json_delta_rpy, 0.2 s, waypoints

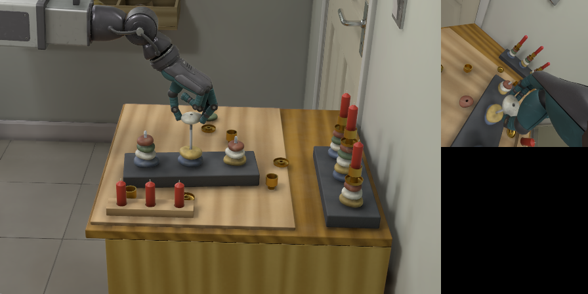R 699 -50 961, -3 -1 -100, 99 -17 -2, 39, tips 15 17 122, 24 72 123, 6 70 123, -8 29 64, -17 31 56. Base. Camera 572 -1483 1667, 12 87 -48, 99 -12 3

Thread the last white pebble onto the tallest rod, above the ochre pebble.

{"arm": {"position": {"x": -0.8, "y": 0.1, "z": -5.7}, "rotation": {"roll": 0.1, "pitch": 0.3, "yaw": 0.0}, "grip": 0.26, "thumb": {"thumb_x": 1.5, "thumb_y": 17.7, "thumb_z": -4.0}, "index": {"index_x": -1.2, "index_y": -9.2, "index_z": -1.7}, "middle": {"middle_x": -0.1, "middle_y": -7.7, "middle_z": -2.6}, "ring": {"ring_x": -0.3, "ring_y": -0.3, "ring_z": -0.5}, "little": {"little_x": 0.4, "little_y": -0.3, "little_z": 1.3}}, "base": {"forward": -0.2, "left": -0.1, "turn_left": 0.0}}
